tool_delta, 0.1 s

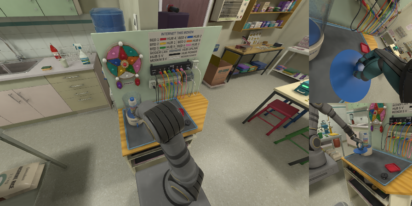R -15 618 455, 0 100 0, 69 0 72, 16, tips 13 24 104, 19 52 105, 3 54 104. Base. Head -18 44. Camera 765, 0 69 72, 100 0 0

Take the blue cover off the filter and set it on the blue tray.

R496502565500500509485t502516495i499488496m500496499 B500500500 E501500
